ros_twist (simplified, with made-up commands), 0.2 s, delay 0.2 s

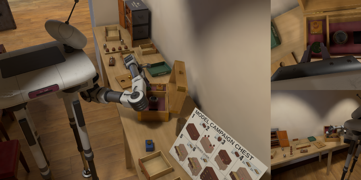R 637 -19 115, 47 -20 -86, -40 -92 -1, 30. Base. Camera -56 -1166 1115, 36 70 -62, 88 -48 -3

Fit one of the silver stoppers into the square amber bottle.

twist: {linear: {x: -0.034, y: 0.186, z: 0.063}, angular: {x: -0.03, y: 0.02, z: 0.32}}
gripper: {position: 0.030}
cmd_vel: {linear: {x: 0.000, y: 0.000}, angular: {z: 0.00}}
